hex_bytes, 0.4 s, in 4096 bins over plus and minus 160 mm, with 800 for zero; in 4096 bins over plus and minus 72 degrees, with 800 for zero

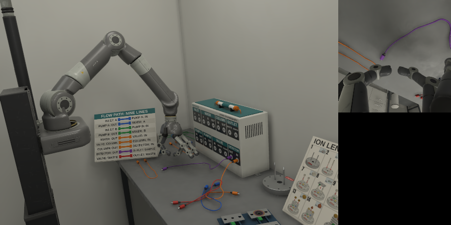R -51 606 1498, -7 98 -16, 88 -1 -47, 13, tips 0 -19 158, 30 124 157, 0 17 160, -30 125 157. Base. Camera 689, -3 25 97, 99 11 0

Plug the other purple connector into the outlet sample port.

81D65A9568197E4A7FE9D800800800800800800800800800800800800800800800
